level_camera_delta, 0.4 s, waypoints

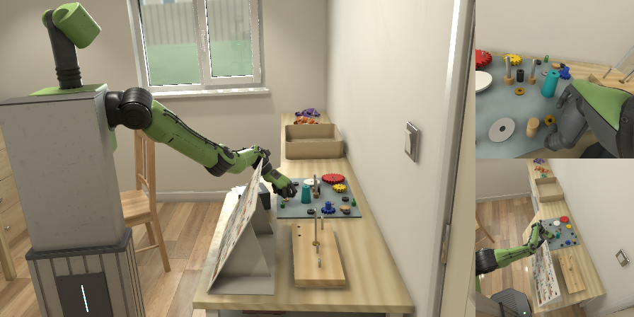R 155 710 1543, 18 96 21, 75 0 -66, 20, tips 17 23 106, 17 71 108, 6 43 74, -10 40 66. Base. Camera 737, -2 32 95, 100 6 0

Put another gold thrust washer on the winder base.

R503523505500481500500t500501500m500500500r500500500 B500500500
